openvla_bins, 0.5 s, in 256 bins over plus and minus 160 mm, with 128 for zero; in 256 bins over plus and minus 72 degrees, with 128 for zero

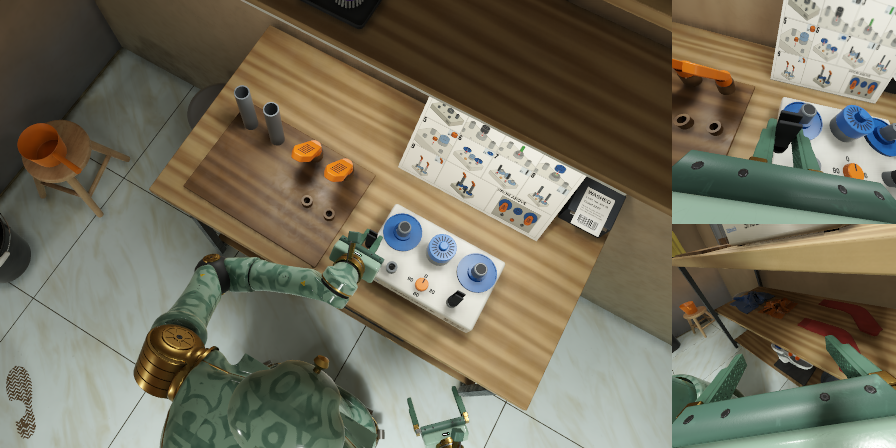R 253 455 1496, -20 -75 63, 97 -24 3, 110. L 87 33 1360, 42 -48 77, 85 49 -16, 21. Base. Camera 2266, 0 -30 -95

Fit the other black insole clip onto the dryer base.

128 128 128 128 128 128 255 166 161 120 128 127 128 0 128 128 128
